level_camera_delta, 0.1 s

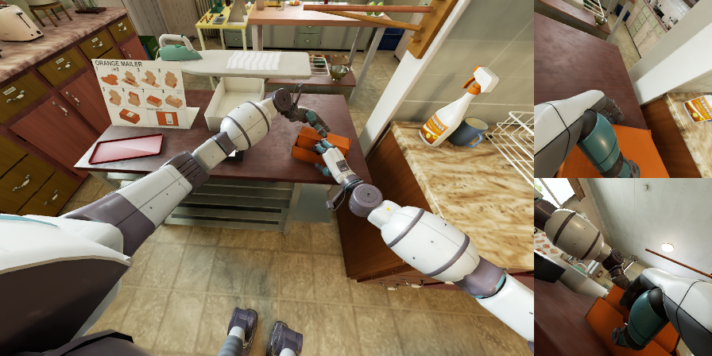R 205 546 486, -24 63 74, -22 -78 59, 47, tips 21 24 153, 30 92 155, 6 92 155. L 256 529 621, 72 41 -56, -36 -47 -81, 89, tips 23 -3 153, 30 -112 154, 6 -113 154. Base. Head 18 55. Camera 625, 0 82 57, 100 0 0

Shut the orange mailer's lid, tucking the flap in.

R500509498500500500501t500500500i500499500m499504501 L499504497506500497503t494503500i500500500m500501500 B500500500
